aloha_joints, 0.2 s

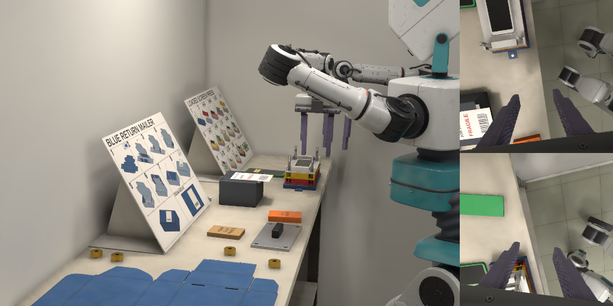R joints 96 30 -88 82 -80 92 -51, 514 -124 101, -4 11 -99, -97 -25 1, 60. L joints 126 46 -107 123 115 -85 18, 350 170 148, 0 0 -100, -82 -58 0, 59. Torso joints 269. Base. Camera -861 1591 561, 73 -65 -22, -66 -75 1
[2.192, 0.796, -1.864, 2.142, 2.014, -1.489, 0.310, 0.46, 1.680, 0.516, -1.532, 1.432, -1.394, 1.612, -0.898, 0.47, 0.269, 0.000, 0.000, 0.000]

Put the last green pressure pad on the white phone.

[2.191, 0.794, -1.864, 2.140, 2.015, -1.490, 0.309, 0.46, 1.667, 0.489, -1.545, 1.332, -1.424, 1.565, -0.672, 0.47, 0.269, 0.000, 0.000, 0.000]
